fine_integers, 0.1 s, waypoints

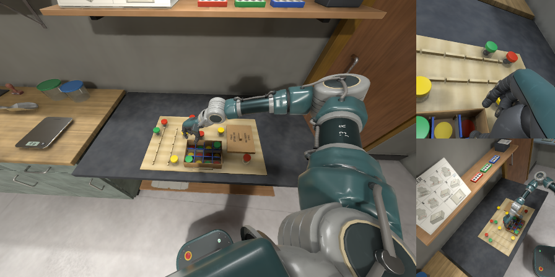R 526 -98 91, -9 14 -99, 82 57 0, 22, tips 15 21 125, 15 73 126, 7 43 74, -10 41 66, -22 39 59. Base. Head -21 52. Camera 124 -31 608, 57 -22 -79, -36 -93 0
52585,-9789,9124,-13849,-26570,-1186,2198,1484,2114,12494,1508,7280,12565,666,4344,7382,-956,4067,6574,-2166,3900,5941,0,0,0,-3669,9063

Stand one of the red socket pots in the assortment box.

61367,-12557,9183,-10438,-29311,-138,2160,1499,2117,12498,1499,7256,12565,664,4351,7400,-957,4071,6594,-2150,3900,5945,-30,-21,-8,-3629,9063
